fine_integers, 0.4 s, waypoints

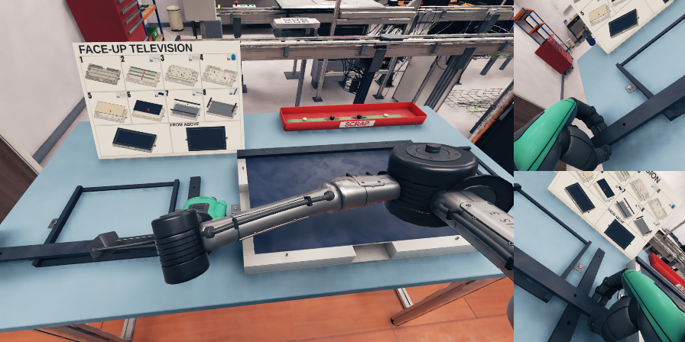R 372 73 17, 5 0 -100, 100 -1 5, 21, tips 15 28 124, 24 64 125, 6 65 125, -10 40 60, -21 40 55. L 374 504 16, 5 -1 -100, -100 0 -5, 21, tips 15 -28 124, 24 -64 125, 6 -64 125, -10 -40 60, -21 -39 54. Base. Head -6 40. Camera 131 -9 446, 69 -8 -72, -10 -99 1
37166,7350,1686,22031,21839,552,2112,1495,2842,12400,2387,6442,12513,589,6466,12492,-979,4026,6025,-2133,4005,5452,37359,50430,1643,-22023,21960,-645,2109,1515,-2808,12412,2380,-6410,12530,571,-6422,12531,-986,-4001,5953,-2112,-3937,5416,0,0,0,-1056,6940

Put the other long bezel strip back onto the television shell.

37716,6395,5770,22035,21830,554,612,1674,4413,11965,2284,5683,12305,547,5717,12200,-981,4126,5774,-2145,4143,5197,37970,49561,5650,-22027,21954,-645,651,1635,-4364,11992,2275,-5629,12309,539,-5581,12230,-991,-4058,5774,-2127,-4077,5162,-4,10,-1,-1039,6913
